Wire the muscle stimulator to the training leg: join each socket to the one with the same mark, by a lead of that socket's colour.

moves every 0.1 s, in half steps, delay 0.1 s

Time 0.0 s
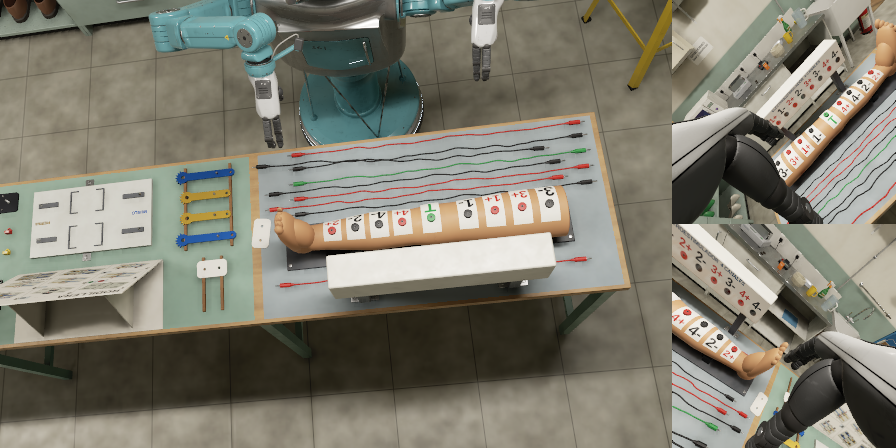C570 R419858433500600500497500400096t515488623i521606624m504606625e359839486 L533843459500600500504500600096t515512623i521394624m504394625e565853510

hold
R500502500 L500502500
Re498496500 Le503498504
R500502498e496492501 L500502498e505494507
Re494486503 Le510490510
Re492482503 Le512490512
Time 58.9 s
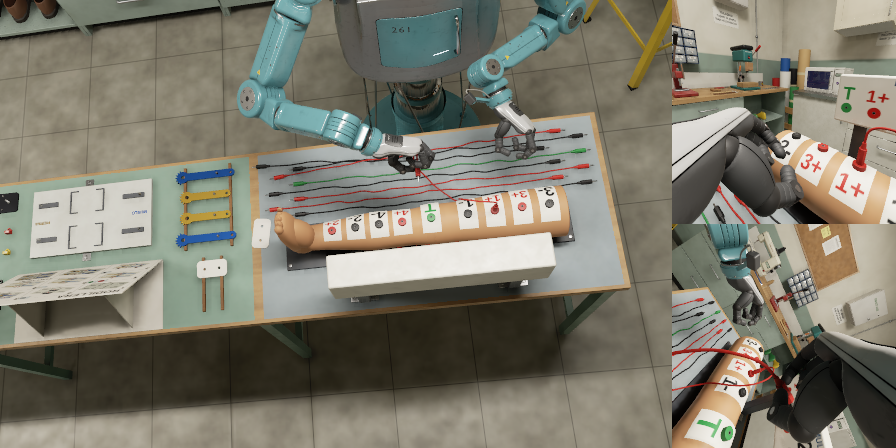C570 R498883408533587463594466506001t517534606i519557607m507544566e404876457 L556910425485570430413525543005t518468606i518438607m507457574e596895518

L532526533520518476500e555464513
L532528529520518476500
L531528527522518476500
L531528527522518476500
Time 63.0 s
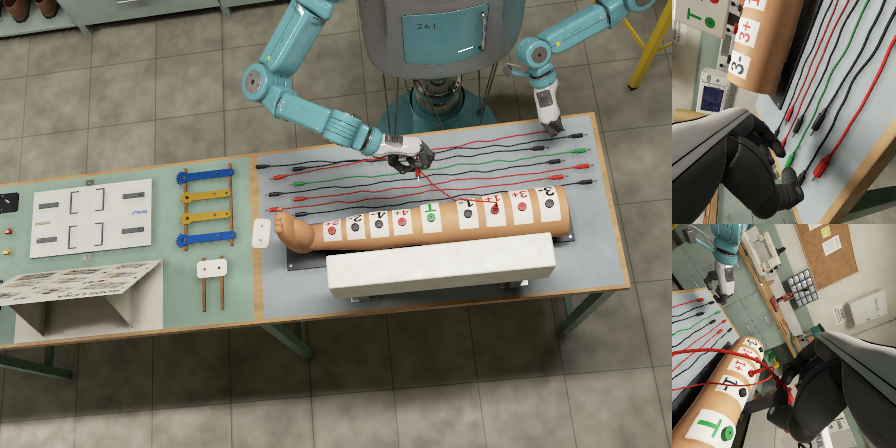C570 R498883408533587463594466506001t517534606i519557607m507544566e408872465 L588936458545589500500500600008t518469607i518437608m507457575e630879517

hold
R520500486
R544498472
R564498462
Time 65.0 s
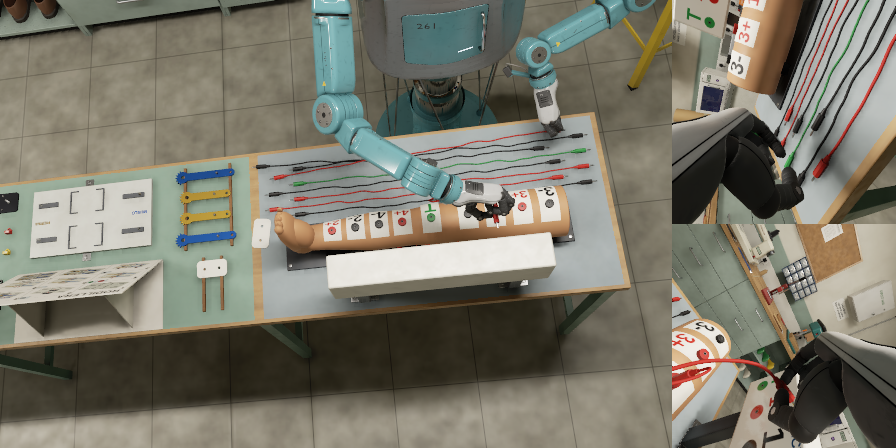C570 R540883377534587463594466506001t516535606i519557608m507545563e452867440 L588936458545589500500500600008t518469607i518437608m507457575e630879517

hold
R502500498
hold
hold
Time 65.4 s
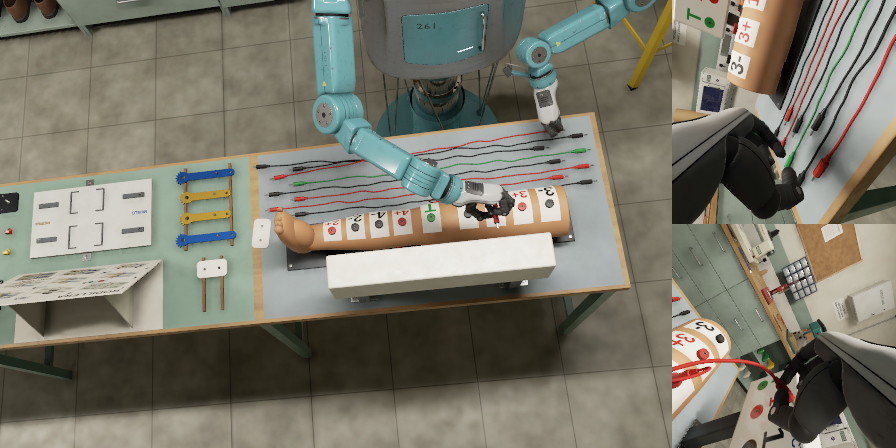C570 R540883377534587463594466506001t516535606i519557608m507544565e452867440 L588936458545589500500500600008t518469607i518437608m507457575e630879517

hold
hold
hold
hold
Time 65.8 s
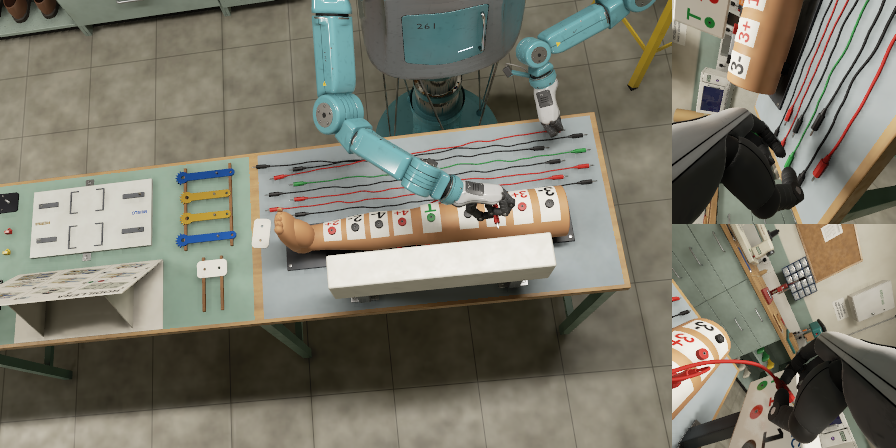C570 R540883377534587463594466506001t516535606i519557608m507544565e452867440 L588936458545589500500500600008t518469607i518437608m507457575e630879517

hold
hold
R508524499504498499500
R516550497508496501500
R520566497510496500500
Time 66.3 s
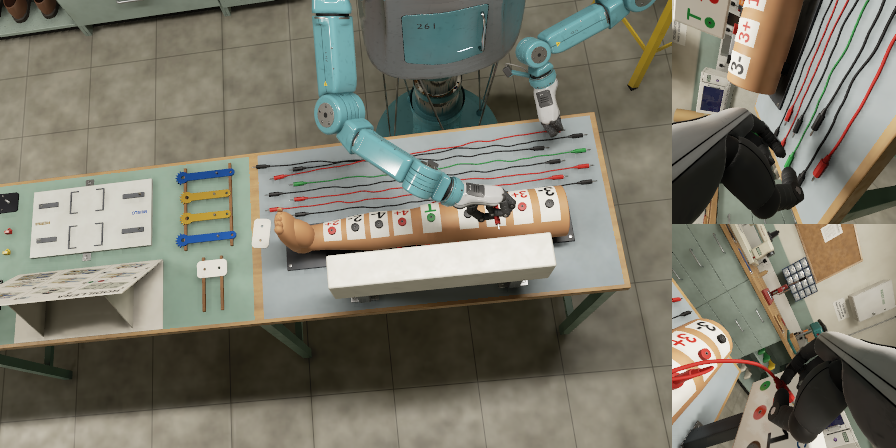C570 R541887377534587465594465506001t516535606i519557608m507544565e453867440 L588936458545589500500500600008t518469607i518437608m507457575e630879517

R517564495508496501500
R514552498506496501500
R512538498506498501500
R508520499
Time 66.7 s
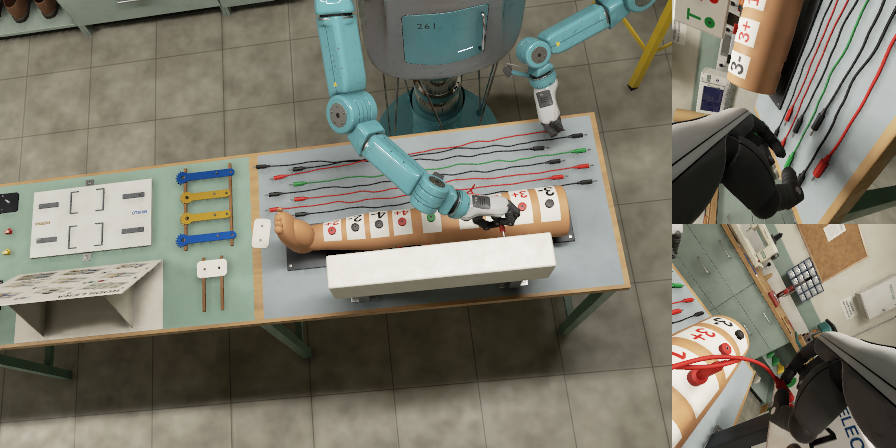C570 R545900377535589472594465507001t516535606i519557608m507544565e461869441 L588936458545589500500500600008t518469607i518437608m507457575e630879517

R502506500
hold
hold
hold
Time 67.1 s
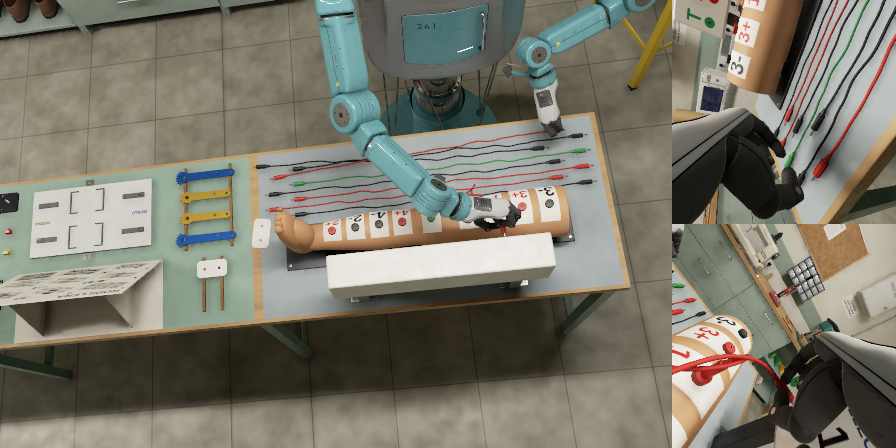C570 R545900377535590472594466507001t516535606i519557608m507544565e462869441 L588936458545589500500500600008t518469607i518437608m507457575e630879517

R505504493496500501500
R508504486492502499500
R508502486
R506504489
R506502489498500500500
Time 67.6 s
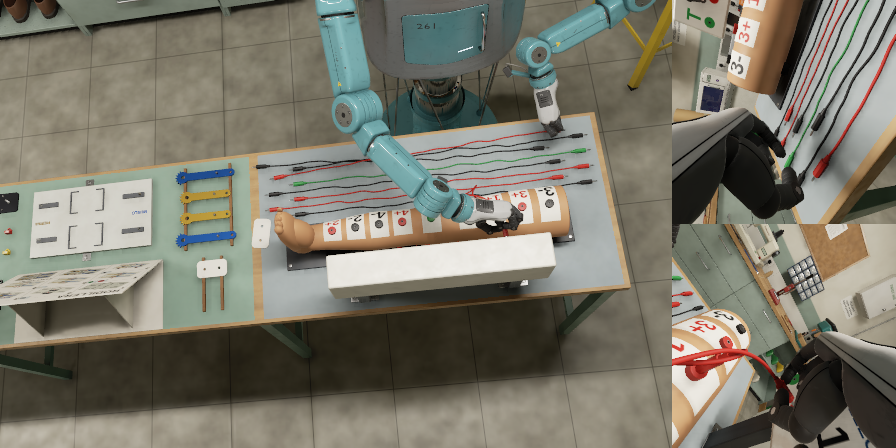C570 R546901375535589469594466507001t516535606i519557608m507544565e463868441 L588936458545589500500500600008t518469607i518437608m507457575e630879517

R506502489
R502500489
R500500490
hold
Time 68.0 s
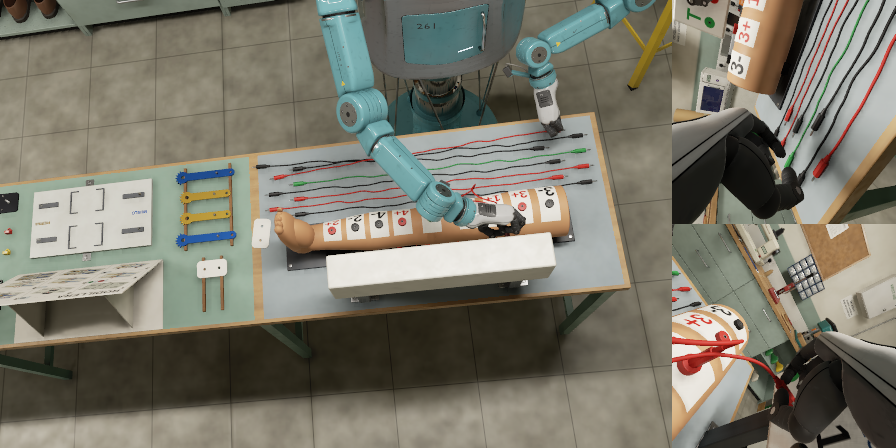C570 R547902372535588469594466507001t517535606i519557608m507544565e466866440 L588936458545589500500500600008t518469607i518437608m507457575e630879517

Rt501504499i500496498m500500501
Rm499500500
Rt501505498i500495498m500500499
Rt501506498m500501498
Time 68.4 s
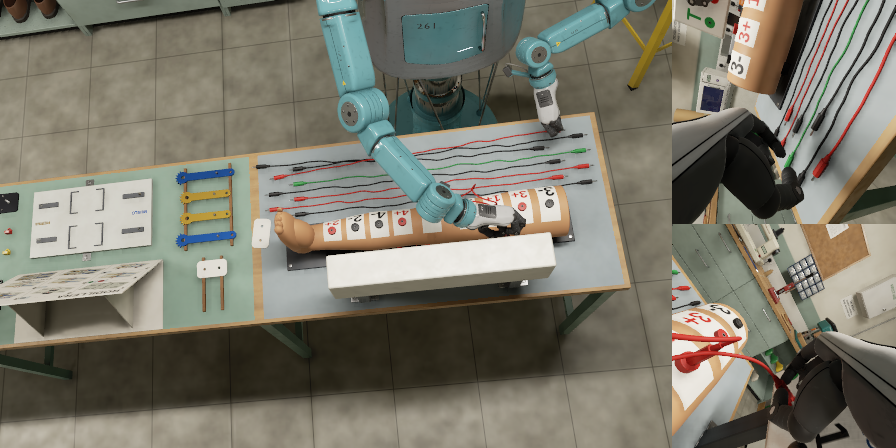C570 R547902372535588468594466507001t518535606i519557608m506544565e467866440 L588936458545589500500500600008t518469607i518437608m507457575e630879517

Rt501509496i502491496m500500499
R497500496t502516491i504485490m500500501
Rt503524484i505478483m500500501
Rt503525483i505477482m500500499
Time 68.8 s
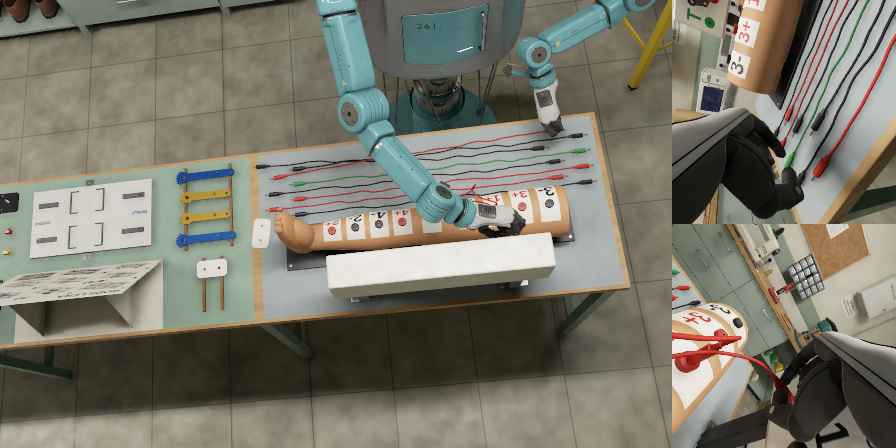C570 R547902372535588468594466507001t518535606i519557608m506545564e467865440 L588936458545589500500500600008t518469607i518437608m507457575e630879517

Re497492494
R499502494t503525482
R499502492i505476481
R498502488e503488491
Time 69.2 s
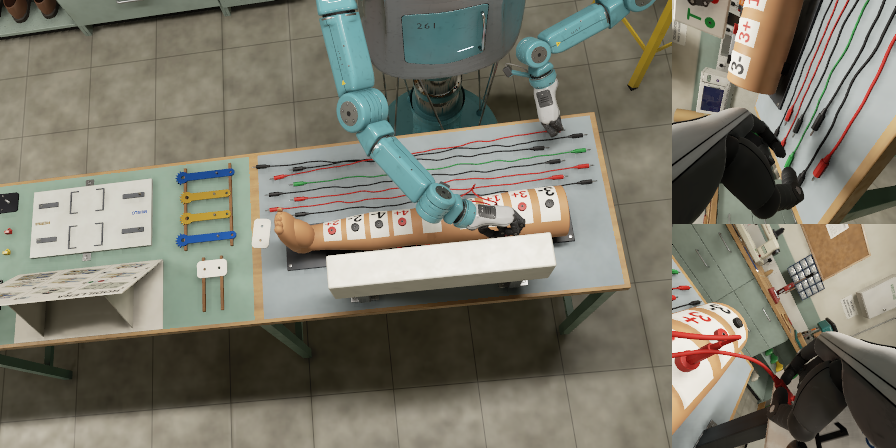C570 R547902371535588468594466507000t518536606i519557608m506545563e467864439 L588936459545589500500500600008t518469607i518437608m507457575e630879517

R497500484e504482489
R495502483e508480490
R495498481
R493496475
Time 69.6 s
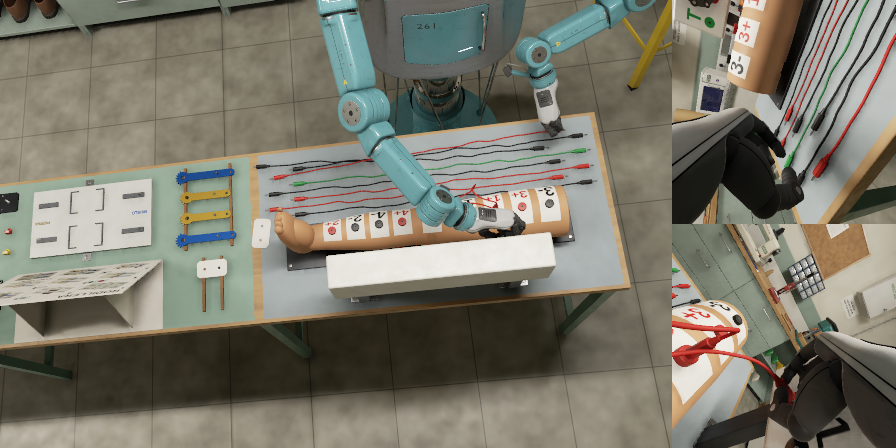C570 R547902370535589469594466508000t518537606i519557608m506545563e469861438 L588936459545589500500500600008t518469607i518437608m507457575e630879517

R493498473
R492498475
R493498481
Re505484491
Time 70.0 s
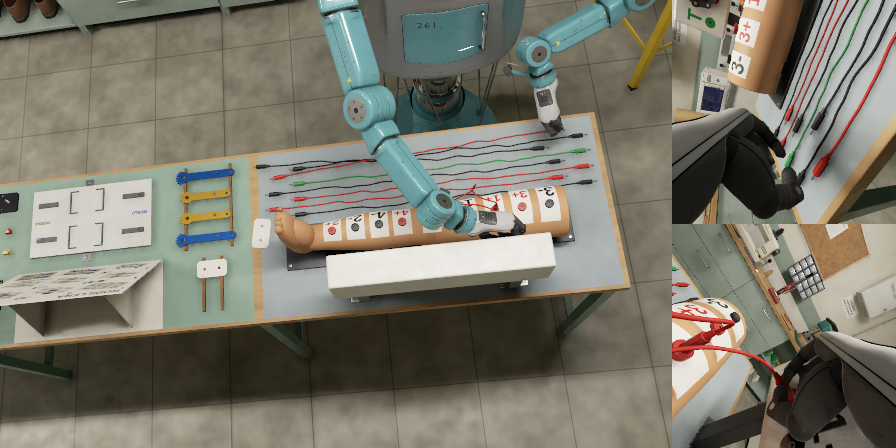C570 R547902368535588469594466508000t520537605i519557608m506545563e471859437 L588936459545589500500500600008t518469607i518437608m507457575e630879517

R493498481
hold
hold
R492500479
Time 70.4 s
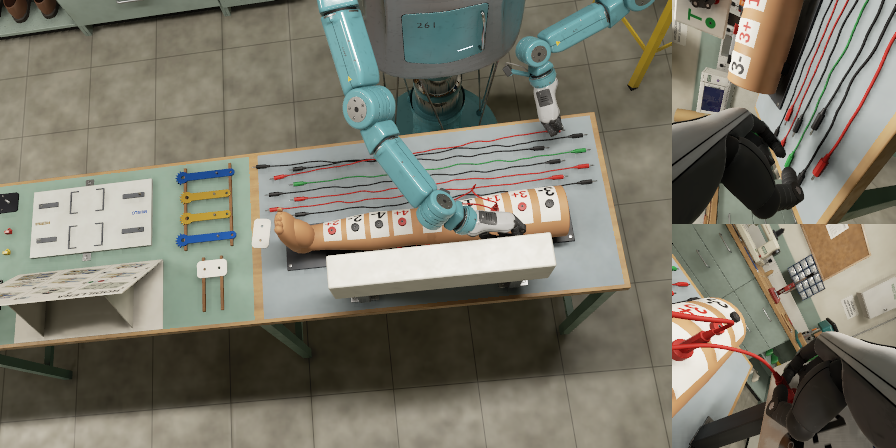C570 R547902368535588469594466508000t520537605i519557608m506545563e471858437 L588935459545589500500500600008t518469607i518437608m507457575e630879517

R494500479
R494500477
R492500477
R492500477
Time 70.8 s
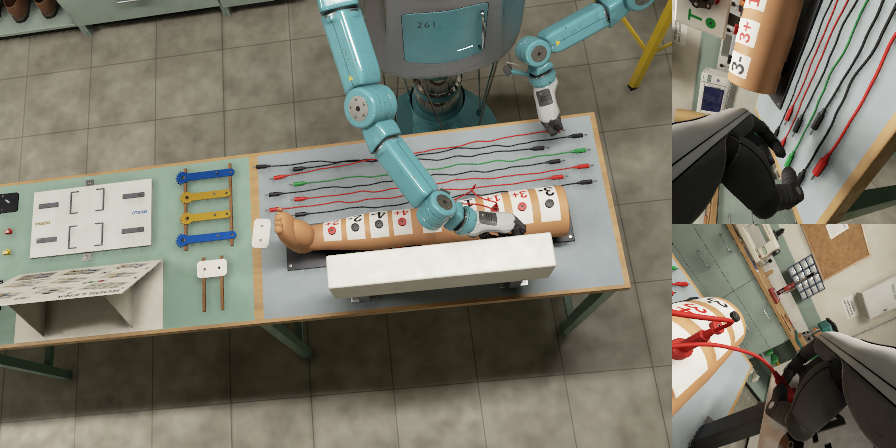C570 R547902368535588469594466509000t521537604i519557608m506545563e472857437 L588935459545589500500500600008t518469607i518437608m507457575e630879517

R490500477t500523485i505477482e503480493
R490498477e501480492
Re501484494
hold
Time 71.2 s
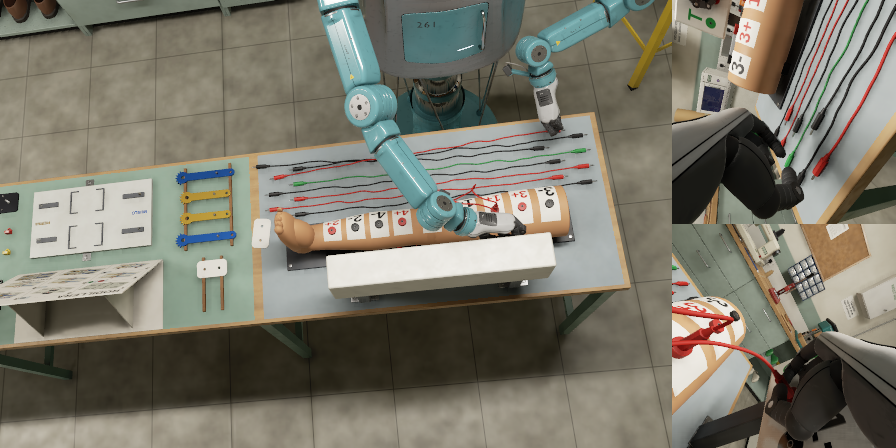C570 R547902368535588469594466509000t521537604i519557608m506545563e472855436 L588936459545589500500500600008t518469607i518437608m507457575e630879517

hold
R492498477
hold
hold
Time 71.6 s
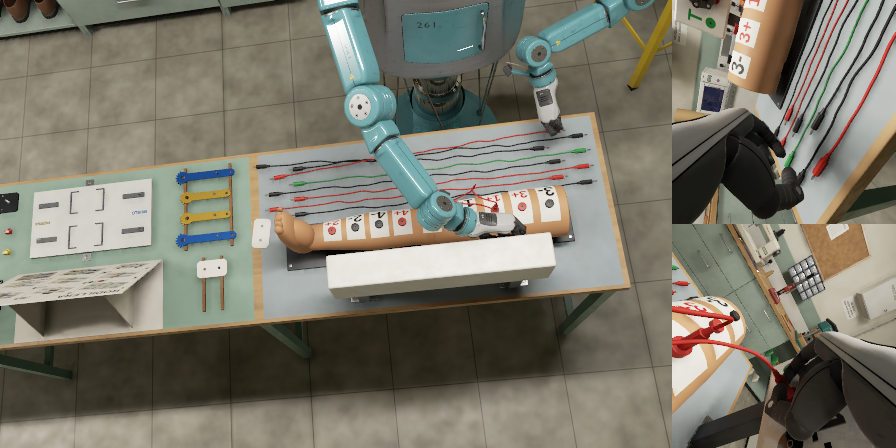C570 R548902368535588469594466509000t522537604i519557608m506545563e472855436 L588935459545589500500500600008t518469607i518437608m507457575e630879517

R496498487t500518490i504481488
R499500496t499506497i501493496
R502500498t500499500i501500500e483498495
R500500500t500499500i500501500
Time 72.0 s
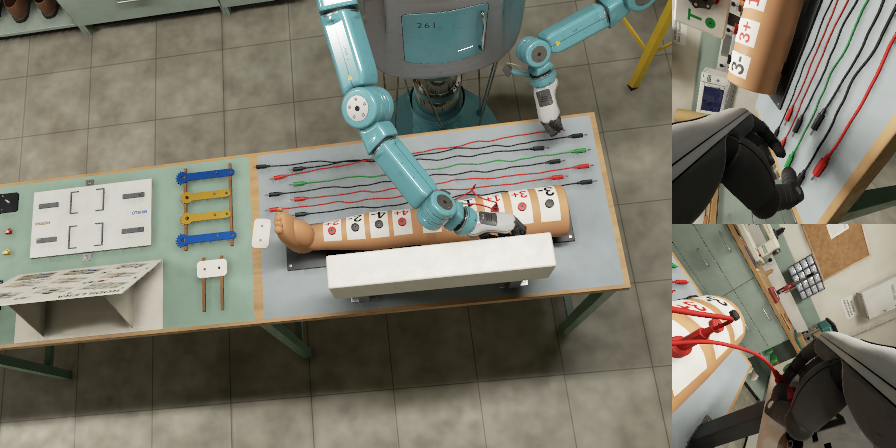C570 R548902368535588468594466508000t521537604i519557608m506544563e470856436 L588936459545589500500500600008t518469607i518437608m507457575e630879517

R500500512t500499500i500502500
R501502526t496501501i500497498m500499511
R501502530t497507498i501491495m500499509
R500500524t498509497i501490495m500500503
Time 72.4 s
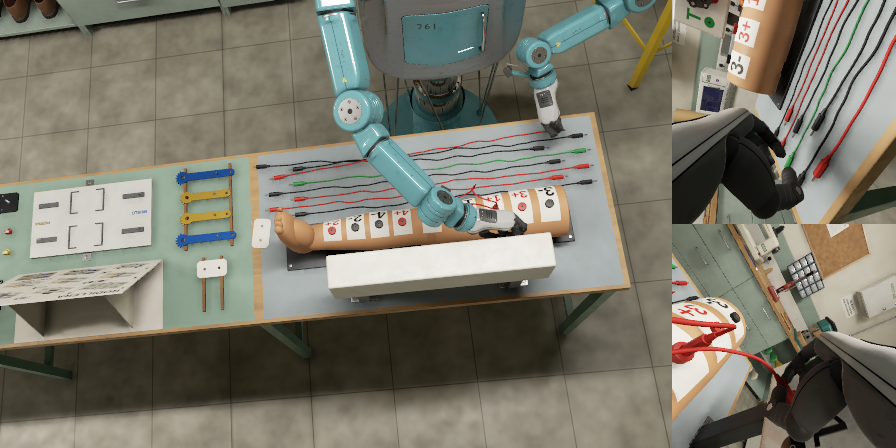C570 R547902371535588468594466507001t519535605i519558608m506543568e462858435 L588936458545589500500500600008t518469607i518437608m507457575e630879517

R500500510t500507498i501494498m500500497
R502500500
R501500496t501506498i501495498m500500497
R499498492t501505498i501496498m500500497
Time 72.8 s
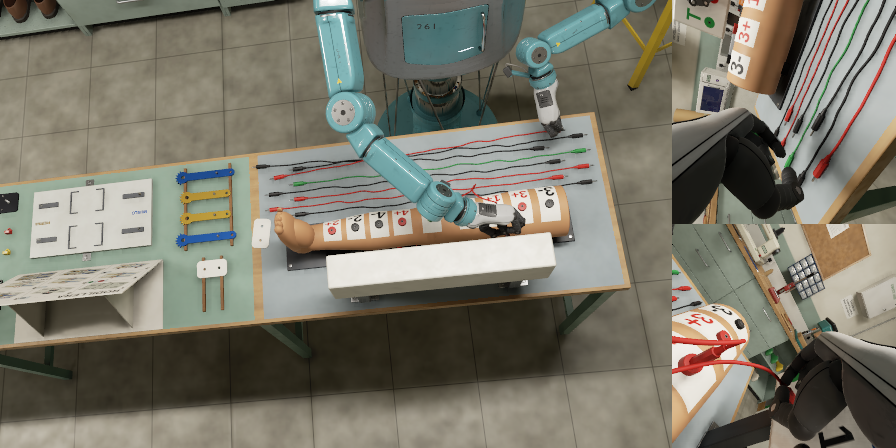C570 R548902373535588468594466507000t518538605i519555607m506543568e461858436 L588936458545589500500500600008t518469607i518437608m507457575e630879517

R498498488t500506497i501495497m500500497
R497498484t500508496i501493496m500500497
R495498481t500509496i501492496m500501498
R492496477t501511494i502491495
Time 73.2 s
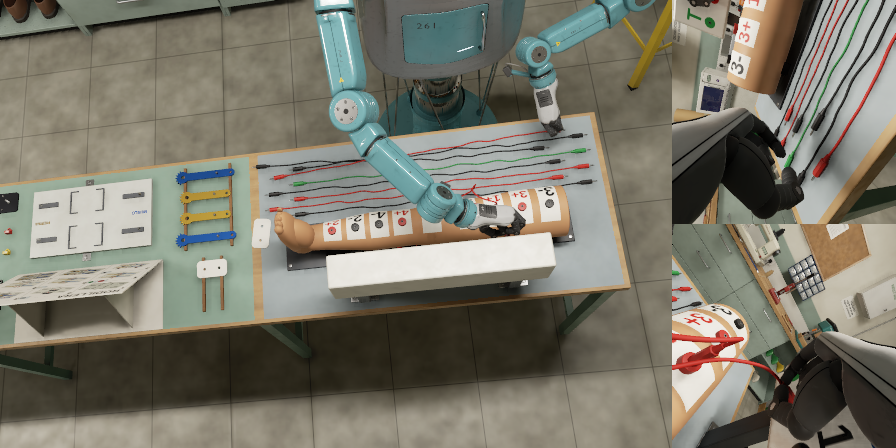C570 R548902372535589469594466508000t519538605i519554606m506543565e463858436 L588936459545589500500500600008t518469607i518437608m507457575e630879517

R494496477t500512494i502489495m500501499
R496496476t501514493i502488494m500501499
Rt499514492i500488493
hold
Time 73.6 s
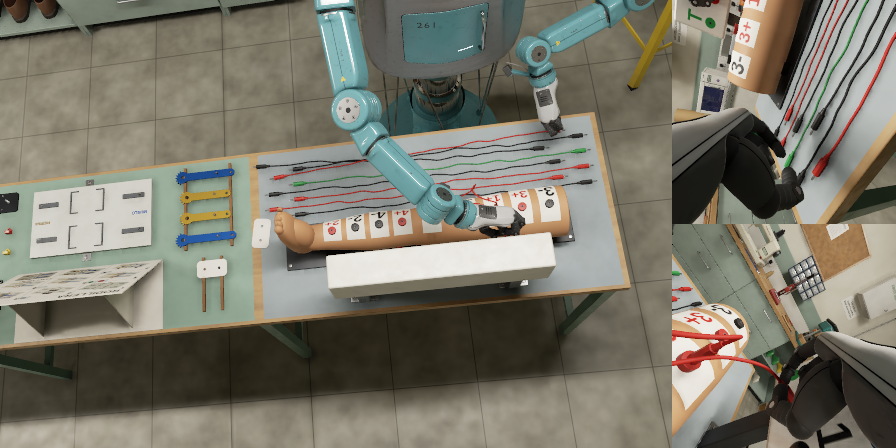C570 R548902372535589469594466508000t520538605i520554606m506545563e464858436 L588935459545589500500500600008t518469607i518437608m507457575e630879517

R496496476
hold
R496496478
R498498486t500509495i501493496m500499503
R501500494t498499500i499504500m500498507
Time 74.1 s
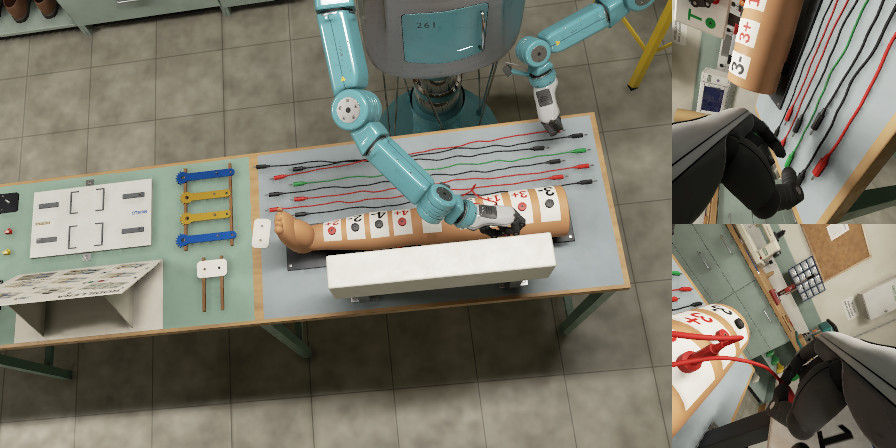C570 R548902372535588469594466508000t519538605i520554606m506545563e463858436 L588935459545589500500500600008t518469607i518437608m507457575e630879517

R501500496t498491502i498511502m500499507
R501500496t498490502i498512502m500500506
R502500498t498490502i498510502m500500506
R500498502t499495500i499504500
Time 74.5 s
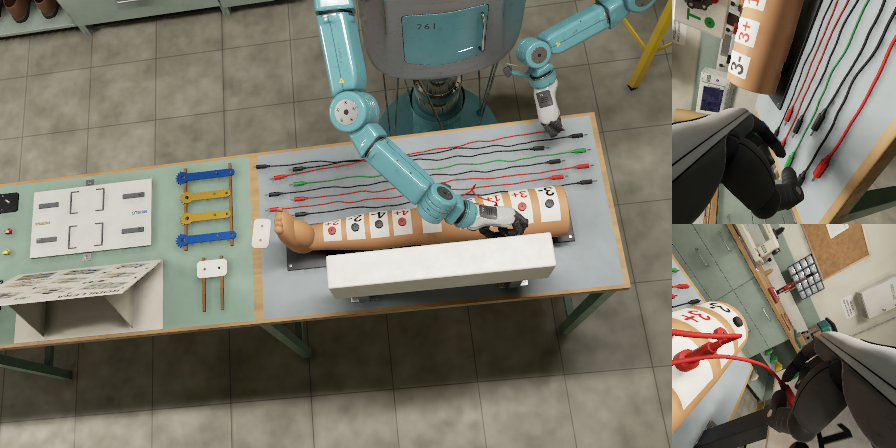C570 R548902371535588468594466507011t517529607i518565608m506544571e463858436 L588936458545589500500500600008t518469607i518437608m507457575e630879517

R494490503t500499500i499500500
R491480504i500499500
R487468508t500501500
R480460514500502500500e451478488
